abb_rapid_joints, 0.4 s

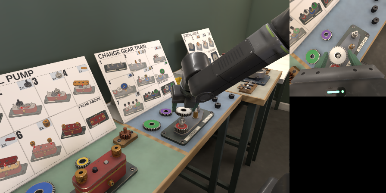R joints -17 15 119 -47 37 -87, 472 -21 83, 41 -34 -85, -63 -77 0, 63. Torso joints 377. Camera 57 524 442, 69 -59 -42, -65 -76 -1
MoveAbsJ [-17.4,15.3,118.7,-47.1,37.1,-87.1], vmax, fine, tool0;
g_MoveTo 63.1;
Set_torso [377.0];

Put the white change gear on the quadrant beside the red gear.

MoveAbsJ [-16.9,16.1,119.9,-49.8,35.0,-84.7], vmax, fine, tool0;
g_MoveTo 53.1;
